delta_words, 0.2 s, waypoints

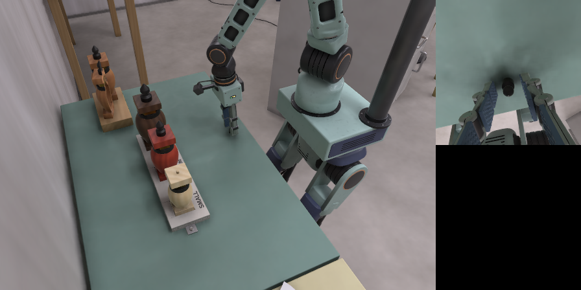R 38 737 837, 11 99 4, -40 1 92, 37. Base. Camera 1673, 0 70 71, 100 0 0

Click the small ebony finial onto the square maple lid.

R down 6 tipleft 1 B501500500
